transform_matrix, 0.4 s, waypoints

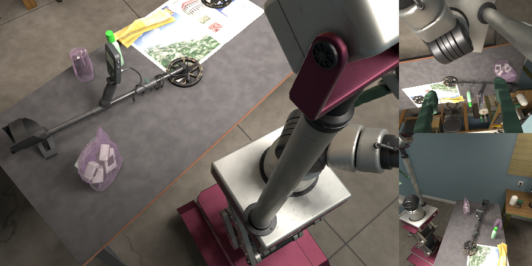R -15 25 614, 47 16 -87, -32 95 0, 96. Camera -215 412 1142, 42 -23 -88, -49 -87 0
matrix: -0.822 -0.321 0.471 -0.015 -0.280 0.947 0.157 0.025 -0.496 -0.003 -0.868 0.614; gripper: 0.096

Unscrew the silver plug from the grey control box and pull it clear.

matrix: -0.979 0.032 0.202 0.093 0.064 0.986 0.152 0.046 -0.194 0.161 -0.968 0.580
